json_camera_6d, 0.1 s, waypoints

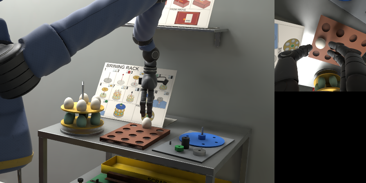R 49 90 1897, -5 98 20, -19 18 -96, 49, tips 0 -37 176, 15 35 178, -15 35 178. Base. Camera 1358, 4 -98 -20
{"arm": {"position": [0.049, 0.090, 1.897], "rotation": [0.980, 0.082, -0.180, -0.192, 0.184, -0.964], "gripper": 0.049, "thumb": [0.000, -0.037, 0.176], "index": [0.015, 0.035, 0.178], "middle": [-0.015, 0.035, 0.178]}, "base": [0.000, 0.000, 0.000]}

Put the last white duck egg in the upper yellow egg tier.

{"arm": {"position": [0.049, 0.109, 1.901], "rotation": [0.981, 0.081, -0.176, -0.188, 0.181, -0.965], "gripper": 0.049, "thumb": [0.000, -0.036, 0.177], "index": [0.015, 0.035, 0.178], "middle": [-0.015, 0.034, 0.177]}, "base": [0.000, 0.001, -0.001]}
